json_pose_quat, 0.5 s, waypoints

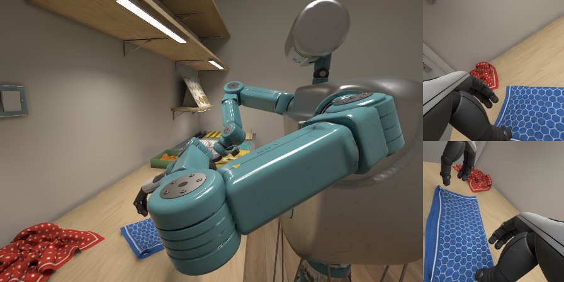R 422 -75 887, 2 10 -100, 98 19 3, 48, tips 15 15 124, 21 78 125, 4 78 125. L 510 119 887, 9 -13 -99, -98 -18 -7, 48, tips 15 -16 124, 21 -78 125, 4 -78 125. Base. Camera 248 626 1220, 20 -96 -22, -98 -20 1
{"right": {"position": [0.422, -0.075, 0.887], "rotation": [0.025, -0.636, -0.770, -0.043], "gripper": 0.048, "thumb": [0.015, 0.015, 0.124], "index": [0.021, 0.078, 0.125], "middle": [0.004, 0.078, 0.125]}, "left": {"position": [0.510, 0.119, 0.887], "rotation": [0.020, 0.763, -0.642, 0.075], "gripper": 0.048, "thumb": [0.015, -0.016, 0.124], "index": [0.021, -0.078, 0.125], "middle": [0.004, -0.078, 0.125]}, "base": [0.000, 0.000, 0.000]}

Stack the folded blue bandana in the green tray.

{"right": {"position": [0.433, -0.075, 0.888], "rotation": [0.031, -0.605, -0.794, -0.044], "index": [0.021, 0.079, 0.125]}, "left": {"position": [0.506, 0.108, 0.887], "rotation": [0.027, 0.791, -0.607, 0.068]}}
